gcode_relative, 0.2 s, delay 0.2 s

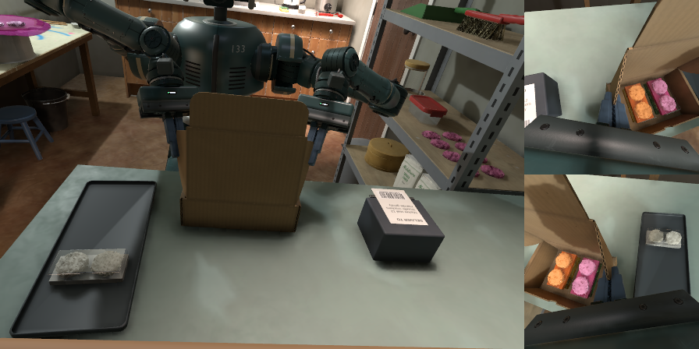R 536 -27 142, 59 26 -77, 46 -88 6, 2. L 530 229 147, 61 -24 -76, -42 -90 -5, 2. Base. Camera 1079 90 463, -83 8 -55, 2 99 11

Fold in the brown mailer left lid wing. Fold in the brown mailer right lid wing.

T1 G91 G1 X-3.0 Y7.3 Z-0.7 A1.2 B-1.3 C-7.7 S3.0
T2 G91 G1 X-3.1 Y-7.8 Z-1.2 A-1.1 B-1.0 C7.8 S3.1
